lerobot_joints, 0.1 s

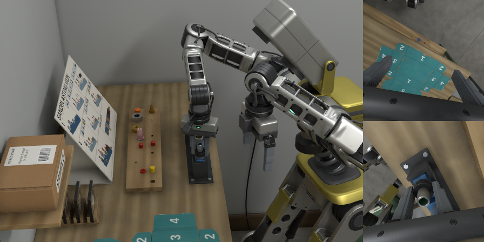R joints 114 39 -109 120 -76 78 20, 360 -125 96, 0 0 -100, 83 -55 0, 33. L joints 147 52 -107 96 128 -115 47, 350 270 355, 0 0 -100, 0 100 0, 110. Torso joints 376. Camera 891 1368 1244, -25 -80 -55, -95 32 -3
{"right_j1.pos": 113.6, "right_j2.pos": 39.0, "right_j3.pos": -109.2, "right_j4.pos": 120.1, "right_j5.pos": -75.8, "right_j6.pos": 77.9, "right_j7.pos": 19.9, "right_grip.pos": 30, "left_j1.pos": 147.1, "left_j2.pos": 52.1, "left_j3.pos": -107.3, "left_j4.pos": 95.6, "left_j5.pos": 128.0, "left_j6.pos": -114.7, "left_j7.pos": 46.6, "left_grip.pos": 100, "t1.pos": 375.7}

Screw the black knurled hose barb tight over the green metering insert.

{"right_j1.pos": 115.1, "right_j2.pos": 38.6, "right_j3.pos": -111.0, "right_j4.pos": 120.2, "right_j5.pos": -75.1, "right_j6.pos": 76.5, "right_j7.pos": 45.6, "right_grip.pos": 20, "left_j1.pos": 147.1, "left_j2.pos": 52.2, "left_j3.pos": -107.4, "left_j4.pos": 95.8, "left_j5.pos": 128.0, "left_j6.pos": -114.6, "left_j7.pos": 46.7, "left_grip.pos": 100, "t1.pos": 376.5}
